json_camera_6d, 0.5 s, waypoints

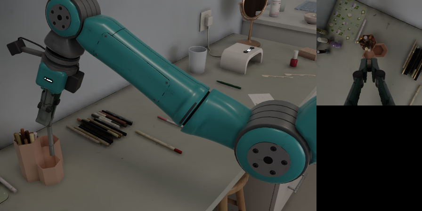R -236 21 698, -38 78 50, 21 -46 86, 8. Camera 533, 0 -87 -50
{"arm": {"position": [-0.236, 0.021, 0.698], "rotation": [-0.901, -0.433, -0.014, 0.207, -0.460, 0.863], "gripper": 0.008}}

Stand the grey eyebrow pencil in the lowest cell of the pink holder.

{"arm": {"position": [-0.233, 0.055, 0.719], "rotation": [-0.900, -0.435, -0.012, 0.210, -0.458, 0.864], "gripper": 0.000}}
